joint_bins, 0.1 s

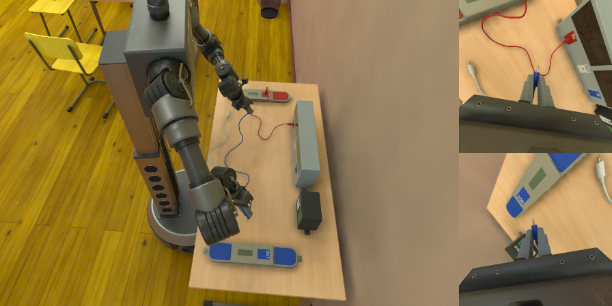R joints 44 63 -127 128 55 -77 -2, 304 -418 159, 43 -30 -85, -69 50 -52, 10. L joints 20 26 -71 120 -17 -98 -52, 372 119 163, 49 10 -86, 57 -79 24, 10. Torso joints 926. Base. Camera 197 -904 1248, 4 58 -81, 100 -8 0

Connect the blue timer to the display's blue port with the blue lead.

123 136 133 125 125 146 137 0 136 123 120 123 123 135 132 0 128 128 128 128
